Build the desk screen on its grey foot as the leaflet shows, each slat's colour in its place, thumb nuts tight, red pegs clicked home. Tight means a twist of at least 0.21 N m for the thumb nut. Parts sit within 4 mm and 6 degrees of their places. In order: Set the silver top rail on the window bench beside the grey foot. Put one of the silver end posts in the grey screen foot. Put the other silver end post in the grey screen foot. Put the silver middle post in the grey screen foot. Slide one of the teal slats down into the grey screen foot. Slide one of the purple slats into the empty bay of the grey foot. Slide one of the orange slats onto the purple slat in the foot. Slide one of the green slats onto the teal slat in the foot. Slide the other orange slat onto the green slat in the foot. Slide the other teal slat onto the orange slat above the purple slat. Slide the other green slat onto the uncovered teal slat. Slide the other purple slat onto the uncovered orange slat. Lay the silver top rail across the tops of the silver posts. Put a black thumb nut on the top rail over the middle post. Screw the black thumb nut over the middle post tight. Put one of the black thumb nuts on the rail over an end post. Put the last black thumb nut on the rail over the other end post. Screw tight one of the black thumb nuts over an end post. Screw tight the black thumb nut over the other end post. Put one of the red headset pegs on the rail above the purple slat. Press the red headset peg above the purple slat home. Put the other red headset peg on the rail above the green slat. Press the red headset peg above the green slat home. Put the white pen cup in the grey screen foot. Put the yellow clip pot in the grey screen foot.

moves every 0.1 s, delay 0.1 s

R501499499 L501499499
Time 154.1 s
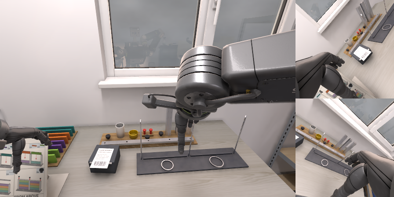C525 R525560323500600500522500598081t513490603i518589604m503590605r489590602l476588586e583502258 L421582327500600500478500402081t513510603i518411604m503410605r489410602l476412586e390519237 E513524

E510505
E535517
E570534
E602550
E621559
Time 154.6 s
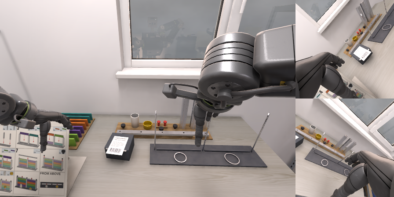C530 R540558318500600500537500593081t513490603i518589604m503590605r489590602l476588586e587500246 L438580340500600500463500407081t513510603i518411604m503410605r489410602l476412586e394518255 E522529

R500500498 E622560
E604551
E570534
hold
hold
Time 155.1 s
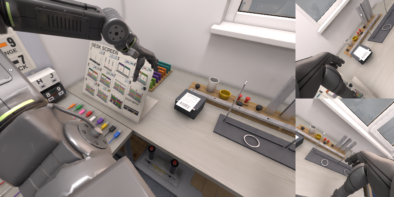C545 R582552288500600500580500560081t513490603i518589604m503590605r489590602l476588586e585494202 L506574359500600499420500440081t513510603i518411604m503410605r489410602l476412586e424512310 E553544

hold
hold
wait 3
E488500
E461499
E426498
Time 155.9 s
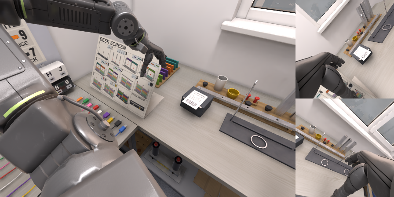C546 R583552286500600500581500558081t513490603i518589604m503590605r489590602l476588586e584494200 L509574359500600499419500442081t513510603i518411604m503410605r489410602l476412586e426511312 E554545

E393497
E369496
E359496
E365496
E386496
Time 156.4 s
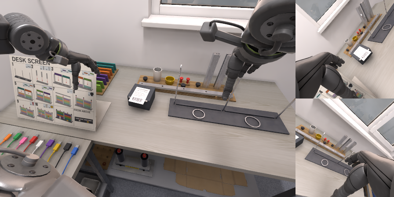C545 R544552318500600500542500591081t513490603i518589604m503590605r489590602l476588586e588494243 L444574345500600500458500409081t513510603i518411604m503410605r489410602l476412586e395512262 E524544

E420497
hold
hold
hold
hold
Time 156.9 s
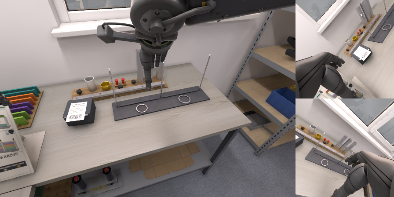C544 R504553327500600500501500600081t513490603i518589604m503590605r489590602l476588586e574494276 L402575310500600500499500400081t513510603i518411604m503410605r489410602l476412586e391512215 E500543

hold
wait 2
R501497499 L501497499
R501492499e500492500 L501491499e500492500
R501483499e500483500 L501483499e500483500
R502474499e500476500 L501474498e500476500
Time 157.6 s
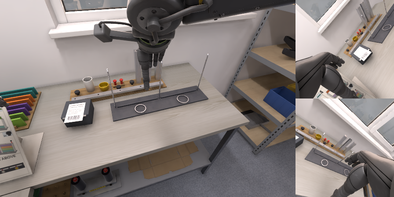C544 R504552327500600500500500600081t513490603i518589604m503590605r489590602l476588586e574495276 L401574309500600500500500400081t513510603i518411604m503410605r489410602l476412586e391513214 E500543

R502467498e501473499 L501467498e500474499
R501468499e500473500 L501468498e500474499
R501470499e500473500 L501470499e500474500
R501473499e499474501 L501473499e499474501
R501474499e500474501 L501473500e499474501
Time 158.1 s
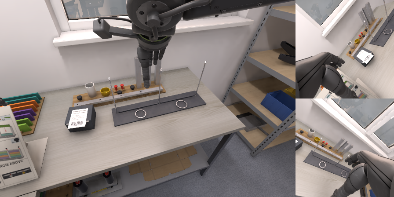C544 R504551327500600500500500600081t513490603i518589604m503590605r489590602l476588586e574495276 L401573309500600500500500400081t513510603i518411604m503410605r489410602l476412586e391513214 E500543

R501474499e500474501 L501473499e500473501
R501477499e499474501 L501476499e500473502
R502484499e499479501 L501484499e500478502
Re499488501 L501492499
hold
